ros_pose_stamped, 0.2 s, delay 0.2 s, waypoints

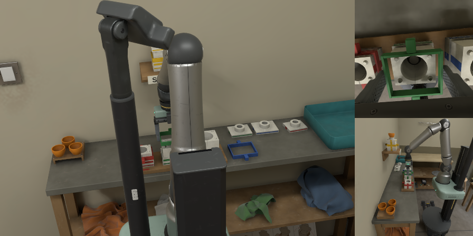R 432 3 114, 0 0 -100, 0 -100 0, 89. Base. Camera -904 127 936, 87 -10 -49, -14 -99 -6
pose: {position: {x: 0.4319, y: 0.0029, z: 0.1144}, orientation: {x: -1.000, y: 0.000, z: -0.002, w: 0.001}}
gripper: {position: 0.0886}
base: {forward: 0.0000, left: 0.0000, turn_left: 0.000}

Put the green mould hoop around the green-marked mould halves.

pose: {position: {x: 0.4319, y: 0.0029, z: 0.1044}, orientation: {x: -1.000, y: 0.000, z: -0.002, w: 0.001}}
gripper: {position: 0.0796}
base: {forward: -0.0001, left: -0.0002, turn_left: 0.000}
